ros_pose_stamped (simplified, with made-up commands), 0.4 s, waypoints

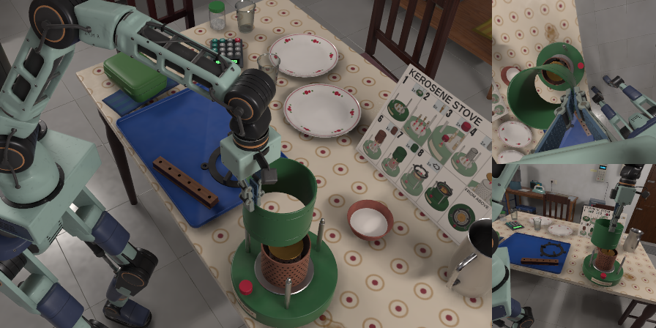R 562 67 1108, 0 0 -100, -51 -86 0, 3. Base. Camera 803 -515 1958, -26 60 -76, 93 38 -2
pose: {position: {x: 0.5617, y: 0.0671, z: 1.1077}, orientation: {x: 0.965, y: -0.263, z: 0.000, w: 0.001}}
gripper: {position: 0.0032}
base: {forward: 0.0000, left: 0.0000, turn_left: 0.000}

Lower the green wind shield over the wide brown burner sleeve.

pose: {position: {x: 0.5793, y: 0.0434, z: 1.0927}, orientation: {x: 0.937, y: -0.349, z: 0.003, w: -0.003}}
gripper: {position: 0.0000}
base: {forward: -0.0002, left: 0.0002, turn_left: 0.000}
